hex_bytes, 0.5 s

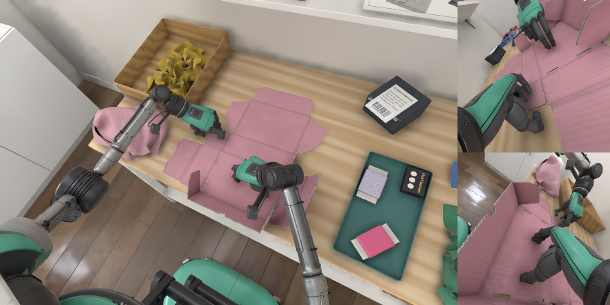R -81 759 273, 0 100 2, -80 -1 61, 79, tips 15 -2 124, 24 92 126, 6 93 125, -10 41 64, -22 39 58. L -209 776 458, 12 99 -4, -94 12 33, 29, tips 16 -17 107, 16 -78 108, 6 -44 74, -10 -40 66, -22 -39 60. Base. Camera 776, -17 88 45, 98 19 0

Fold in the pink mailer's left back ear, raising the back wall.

8017FC80B8008008002F980080080080080080080080080080080080080080080081A74E813800800800B16800800800800800800800800800800800800800800800800800800
